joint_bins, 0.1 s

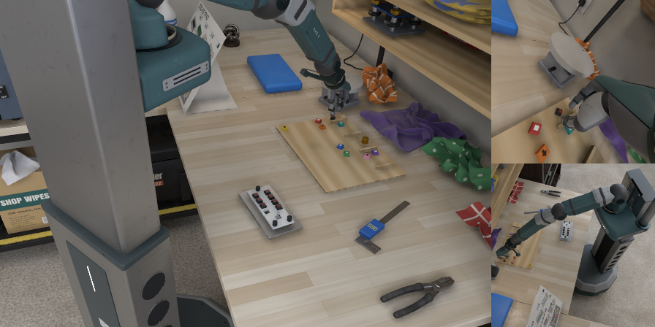R joints 7 99 38 6 0, 768 -72 50, 0 0 -100, 99 -12 0, 11, tips 16 29 124, 15 65 126, 6 44 74. Torso joints 860. Base. Camera -430 -616 761, 64 49 -59, 62 -79 2

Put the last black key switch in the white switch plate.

127 137 113 134 128 39 128 128 128 128 128 128 128 128 128 128 128 128 128
